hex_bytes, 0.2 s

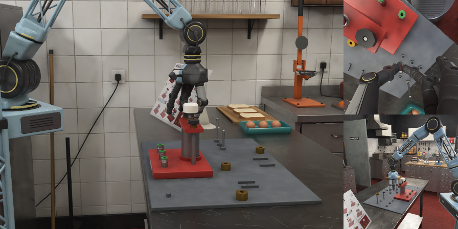R 74 308 1548, 1 100 0, -60 1 80, 5, tips 0 -16 175, 30 98 175, 0 13 178, -30 103 173. Base. Camera 465, 0 20 98, 100 0 0

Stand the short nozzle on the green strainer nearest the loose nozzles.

A157FB6D9800800800FFF8008008008007D9812800800800800800800800800800
